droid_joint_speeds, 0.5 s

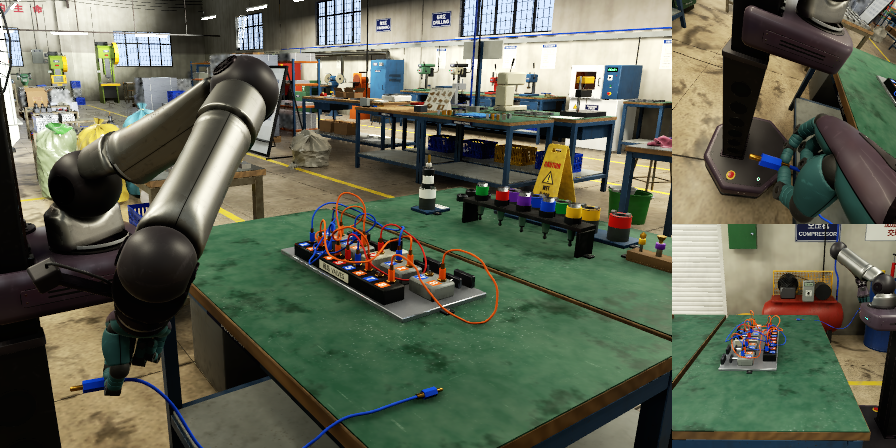R joints 52 63 -62 93 -146 -93 -15, 6 -354 125, -27 7 -96, 26 96 -1, 0, tips 16 37 106, 20 54 108, 7 45 62, -11 43 55, -22 42 50. Torso joints 722. Base. Camera -91 -1014 510, 53 80 -27, 84 -55 0

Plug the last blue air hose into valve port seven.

[-0.41, -0.27, 0.06, 0.09, 0.17, -0.13, 0.29, 1.00, 0.003, 0.015, -0.013, 0.003, -0.013, -0.013, 0.000, 0.000, 0.000, 0.000, 0.000, 0.000, 0.000, 0.000, 0.000, 0.000, 0.000, 0.000, 0.000]
